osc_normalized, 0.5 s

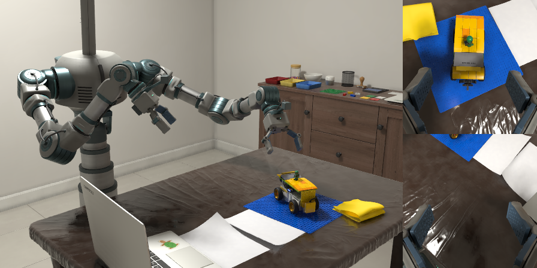R 567 57 263, 42 52 -74, 78 -63 0, 96. L 717 400 160, 67 -19 -72, -25 -97 1, 96. Base. Camera 1813 -614 648, -81 51 -28, 53 84 -1

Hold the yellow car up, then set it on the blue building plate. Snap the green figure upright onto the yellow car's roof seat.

done
